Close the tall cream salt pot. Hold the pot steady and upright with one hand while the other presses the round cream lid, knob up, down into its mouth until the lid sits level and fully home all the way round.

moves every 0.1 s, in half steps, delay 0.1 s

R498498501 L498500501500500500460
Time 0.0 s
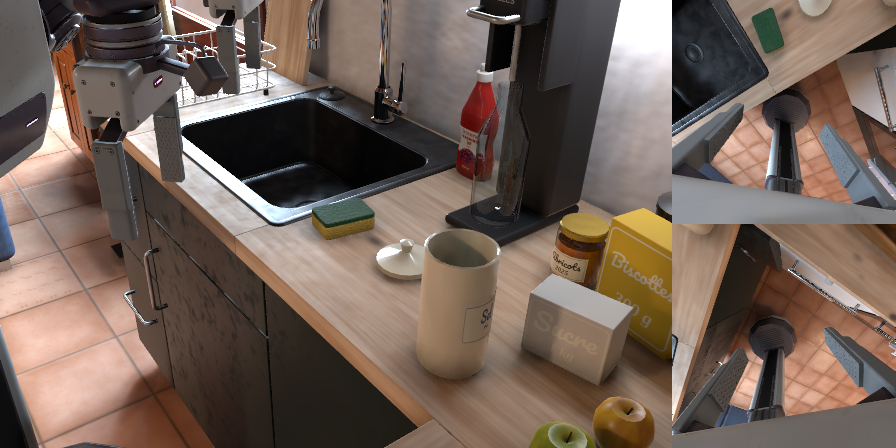C531 R456580393500600500483500401104e399500368 L466581490500600500483500402104e445507546

R503500503501498498500 L502504501501502498460
R512504503502496494500 L509510498499504498460e502502499
R529512507502492486500 L524522497496508493460e502504501
R549520512504486478500 L542538493493512490460e515520504
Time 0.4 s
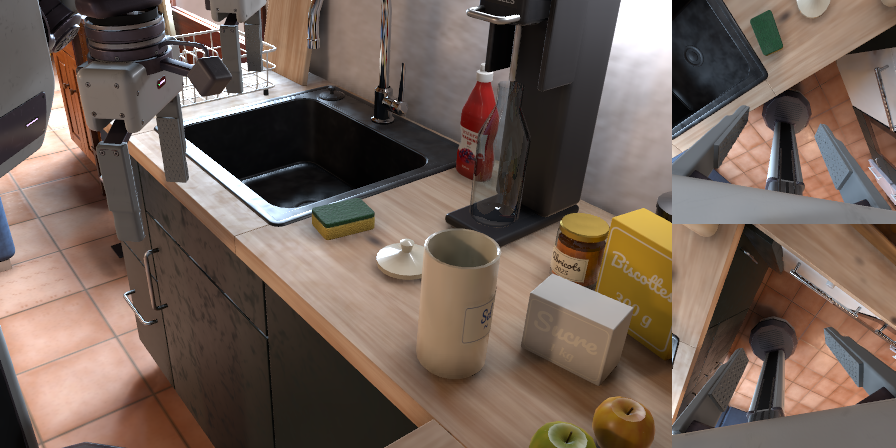C531 R458580393502600501485501401104e399501368 L468582489501600500481500402084e445507546

R562526516504480472500e518534474 L555552489492516485462
R570526516505478470500e522544467 L566560488490518483500
R572528517505478468500e524548467 L570564487491520481500
R574526518505478468500e525554464 L571566485489520480500
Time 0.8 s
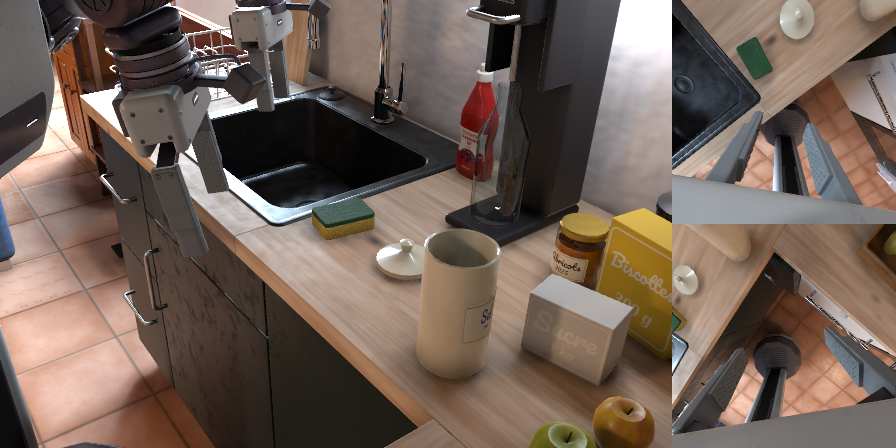C531 R469585396518598504497505400104e402507363 L478591487509599495471497404053e449512548

R570526518506478466500e523556465 L569564485489520480500
R570524518508478467500 L569564485489522480500
R570524518508478467500 L571564485489522480500
R572524519505478468500 L571564485489522480500
